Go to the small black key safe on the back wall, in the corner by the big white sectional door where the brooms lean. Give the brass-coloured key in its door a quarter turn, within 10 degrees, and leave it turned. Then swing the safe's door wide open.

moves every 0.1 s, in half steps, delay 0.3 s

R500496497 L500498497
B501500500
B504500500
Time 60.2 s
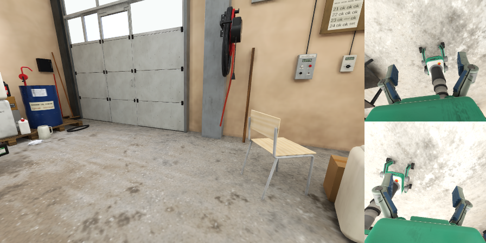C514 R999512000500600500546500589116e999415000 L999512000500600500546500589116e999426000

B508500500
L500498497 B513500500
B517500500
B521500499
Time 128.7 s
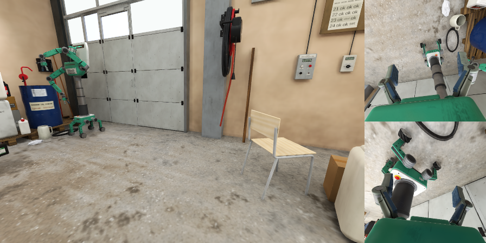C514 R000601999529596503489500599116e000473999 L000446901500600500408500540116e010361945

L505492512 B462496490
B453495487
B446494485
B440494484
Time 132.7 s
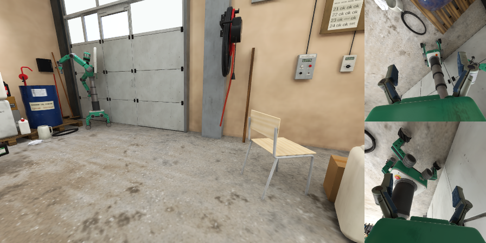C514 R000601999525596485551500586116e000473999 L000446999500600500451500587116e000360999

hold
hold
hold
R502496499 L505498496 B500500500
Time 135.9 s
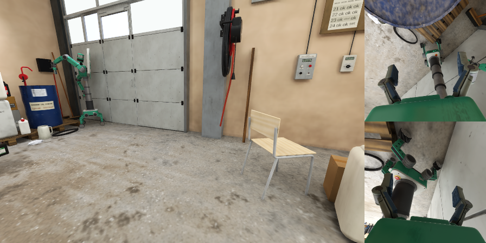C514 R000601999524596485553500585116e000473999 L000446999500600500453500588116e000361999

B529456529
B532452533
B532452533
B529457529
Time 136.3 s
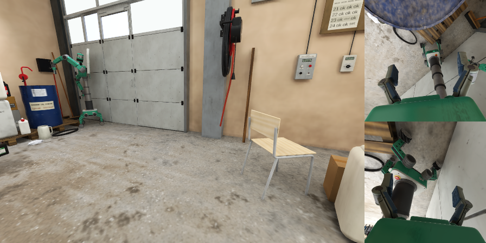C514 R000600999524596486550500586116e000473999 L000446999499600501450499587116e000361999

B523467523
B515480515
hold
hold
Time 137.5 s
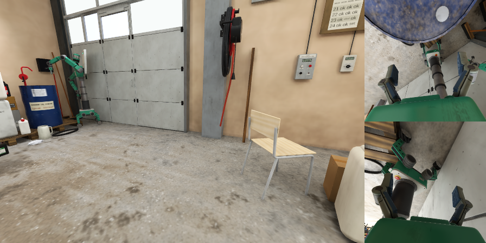C514 R000601999526596489540500592116e000473999 L000446999500600500440500580116e000361999

R460476502506500510495 L505498496 B500500500
R418456508509500521489
R394448507512500527500
R397448510512500527484
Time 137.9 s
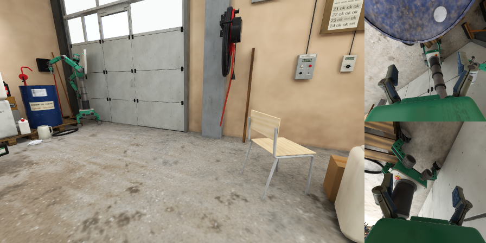C514 R000601999526596488540500592116e000473999 L000446999500600500440500580116e000361999

R396448509512500527500
R397446510513500528495
R398444509513500528500
R398440509515500527495
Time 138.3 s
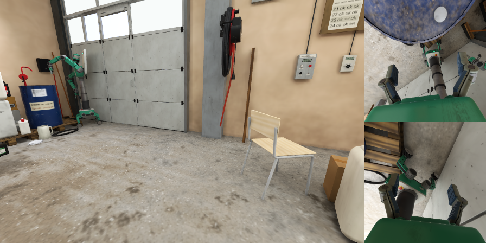C514 R000592999511599495540500592100e000460999 L000446999500600500440500580116e000361999

R401436509515500527500
R406432508513500528495
R411426506513500528500
R416420505513502528495 L506496501
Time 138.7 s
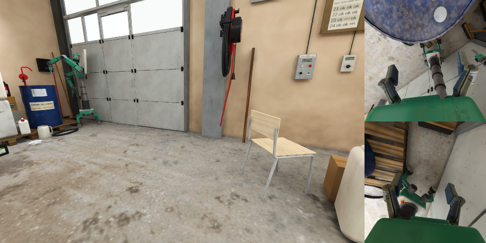C514 R000581999492600503540500592090e000447999 L000446999500600500440500580116e000361999

R422412503512502527500
R427408503512500527496
R433402501513500525500
R438400500513500525496
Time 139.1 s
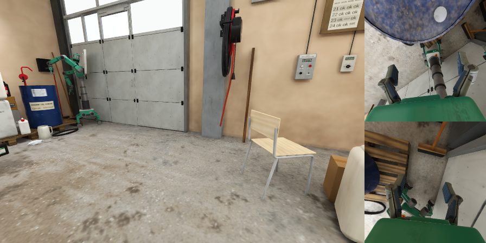C514 R000567999473596512540500592080e000433999 L000446999500600500440500580116e000361999

R439398499512500527500
R440398500512500527495
R443396501513500525500
R445394499513500525496
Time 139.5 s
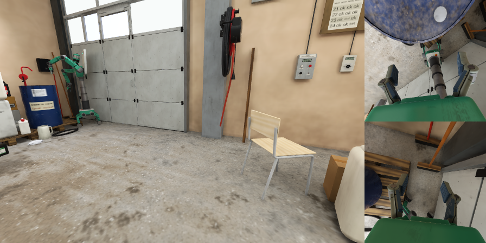C514 R000547999457588519540500592072e000416999 L000446999500600500440500580116e000361999

R445394499512502527500
R446394501512502527496
R450392503513500525500e525436477
R452390501513500525497
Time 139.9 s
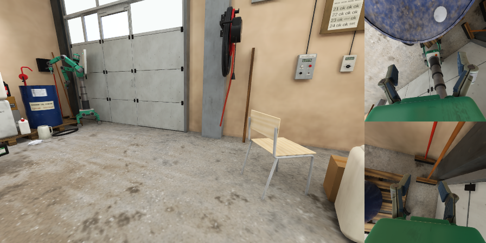C514 R000527999442578525540500592063e000400999 L000446999500600500440500580116e000361999

R456388503512500527500
R460388505512500527496
R464388507512500527500
R467386507512500527497
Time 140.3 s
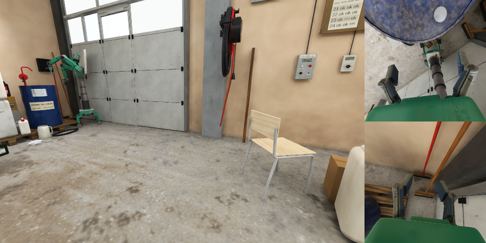C514 R000506999430564531540500591056e000386999 L000446999500600500440500580116e000361999

R468384508512502527500
R471386509513502525496
R471386509513500525500
R471386509512500527497
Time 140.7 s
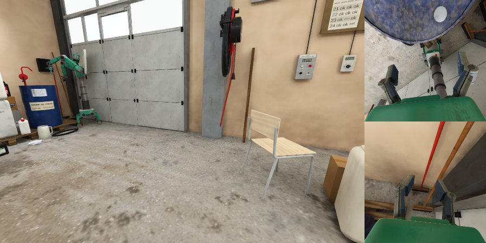C514 R000486999421550535540500592049e000373999 L000446999500600500440500580116e000361999

R471384509512500527500
R474384509512500527497
R475384510512500527500
R476388509510500525500
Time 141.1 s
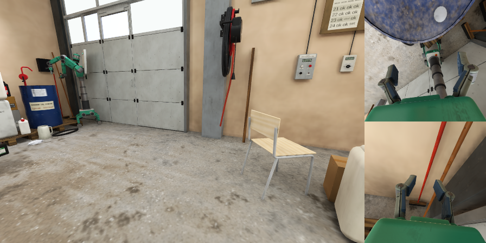C514 R000460999413530539541500591042e000362999 L000446999500600500440500580116e000361999

R480406507509500521500e523482496
R484426506508502516497e514490498
R490452503506502510500e506496498
R496468501504500507500e502500496
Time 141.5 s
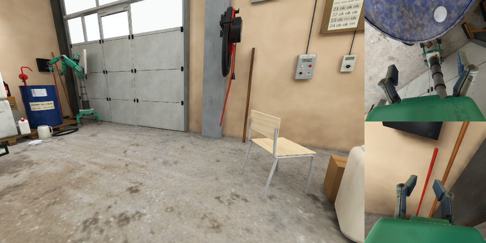C514 R000437999409510540540500591039e000354999 L000446999500600500440500580116e000361999

R500480500
hold
R504494502501500502500
hold
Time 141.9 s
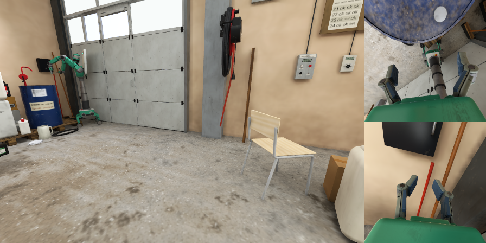C514 R000426999409501541541500591036e000352999 L000446999500600500440500580116e000361999

hold
hold
hold
hold
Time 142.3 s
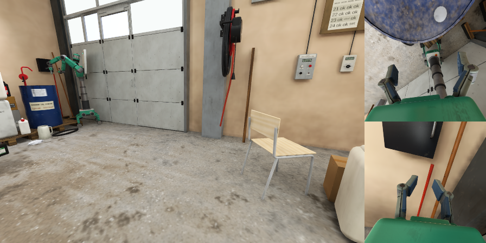C514 R000425999409500541541500591036e000352999 L000446999500600500440500580116e000361999

R506496498
R507494499
R507494499
hold
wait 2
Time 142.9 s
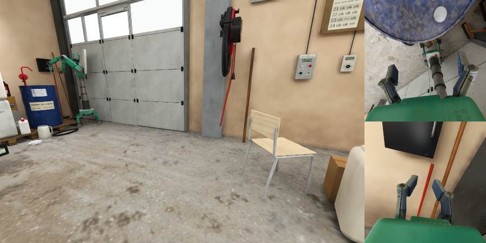C514 R000425999409500541541500591036e000352999 L000446999500600500440500580116e000361999

R485458507
R467420514
R460400518
R460402518
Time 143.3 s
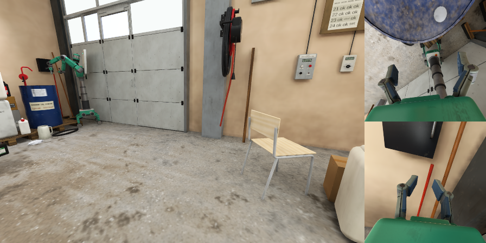C514 R000425999409500541541500591036e000352999 L000446999500600500440500580116e000361999

R459402516
R459402516
R459402516
R459402516
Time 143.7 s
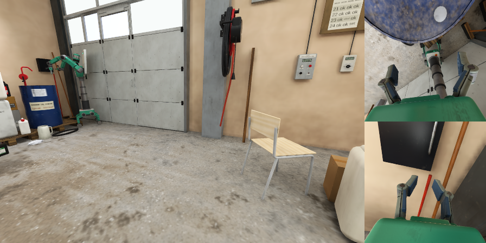C514 R000406999409500541541500591036e000346999 L000446999500600500440500580116e000361999

R459402519
R457404517
R454406520
R450408521
